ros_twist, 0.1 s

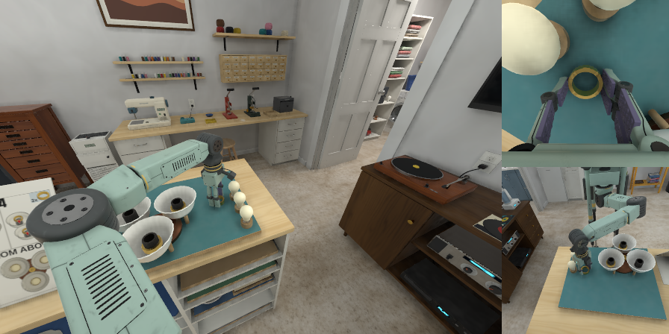R 775 -78 45, 0 0 -100, -82 57 0, 50. Base. Camera 240 -30 528, 79 -29 -54, -34 -94 0

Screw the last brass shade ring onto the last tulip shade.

twist: {linear: {x: 0.002, y: 0.005, z: 0.077}, angular: {x: 0.00, y: 0.00, z: 0.61}}
gripper: {position: 0.040}
cmd_vel: {linear: {x: 0.000, y: 0.000}, angular: {z: 0.00}}
